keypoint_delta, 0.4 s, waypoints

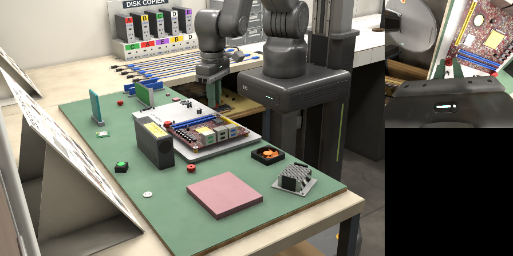R 40 404 1085, 0 100 0, -57 0 -82, 18. Base. Camera 483, -2 41 91, 100 6 0

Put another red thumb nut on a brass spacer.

R500504501489499485510499514 B500500500
